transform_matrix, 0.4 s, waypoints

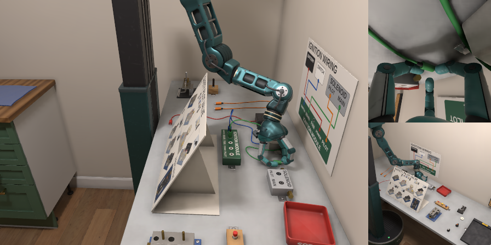R 417 -301 858, 31 -48 -82, 95 12 29, 25, tips 0 -21 136, 18 11 137, -18 10 136. Base. Camera 167 -1118 1490, -8 86 -50, 100 8 -3
matrix: 0.039 0.950 0.310 0.417 0.867 0.123 -0.484 -0.301 -0.498 0.288 -0.818 0.858; gripper: 0.025; thumb: 0.000 -0.021 0.136; index: 0.018 0.011 0.137; middle: -0.018 0.010 0.136
base: 0.000 0.000 0.000

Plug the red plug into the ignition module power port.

matrix: 0.037 0.951 0.308 0.447 0.867 0.123 -0.483 -0.301 -0.497 0.285 -0.820 0.933; gripper: 0.026; thumb: 0.000 -0.021 0.137; index: 0.019 0.011 0.136
